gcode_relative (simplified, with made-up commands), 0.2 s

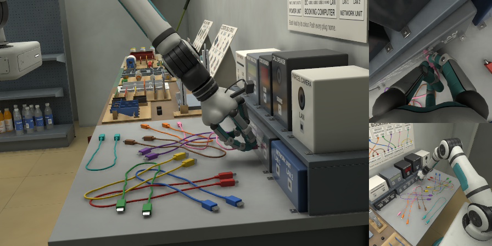R 728 -306 49, 58 1 -82, -82 0 -58, 25, tips 0 28 100, 9 -7 147, 11 7 147, -12 17 150, -13 -1 149. Base. Camera 521 -1457 379, 5 97 -23, 100 -7 -7

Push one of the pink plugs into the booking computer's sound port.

G91 G1 X1.7 Y0.1 Z0.9 A-0.4 B-3.3 C0.0 S8.6
M100 (index) 4.7 2.8 2.2
M100 (middle) 3.3 7.4 3.7
